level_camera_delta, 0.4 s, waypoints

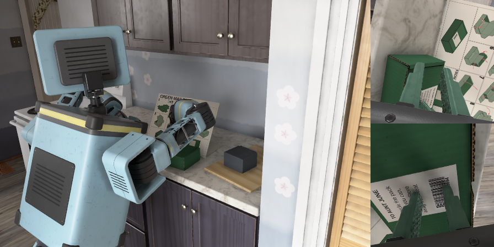R -86 681 1504, -19 97 17, -56 3 -83, 28. L -250 609 1506, 29 63 72, 36 -77 53, 22. Base. Camera 765, -1 35 94, 100 3 0

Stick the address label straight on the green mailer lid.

R499508499505502496501 L500500501 B500500500
